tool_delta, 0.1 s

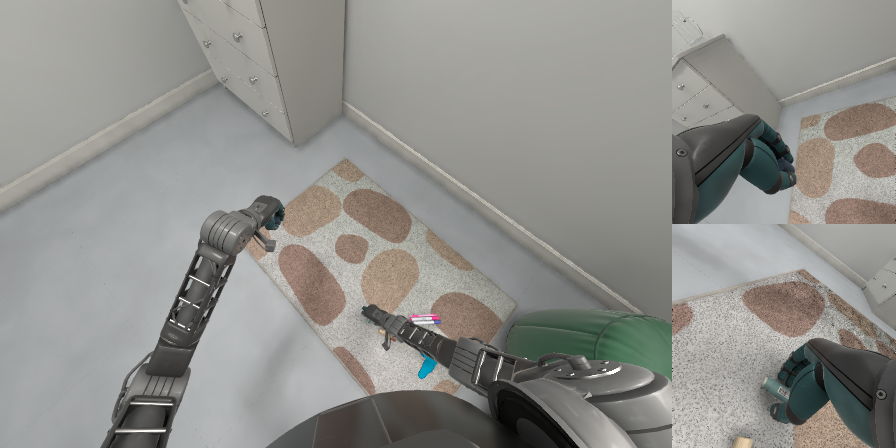R 166 1132 -29, 7 99 -11, -76 13 63, 33, tips 15 23 125, 24 72 125, 6 70 125, -10 40 66. L -174 617 249, 1 100 3, -25 3 -97, 13, tips 16 -32 125, 24 -59 126, 7 -60 125, -10 -43 56. Base. Head -15 69. Camera 1159, 0 93 36, 100 0 0

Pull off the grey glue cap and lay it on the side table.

R500504502501500500509t500500500i502511502m500507502r500500500 L495498498500500500487t501490497i499506498m500505498r500501501 B500500500
